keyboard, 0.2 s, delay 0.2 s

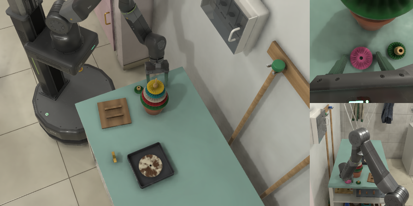R 88 1438 924, 8 89 -45, -99 0 -17, 76. Base. Camera 1454, 5 87 49, 100 -5 0

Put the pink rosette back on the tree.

> x27
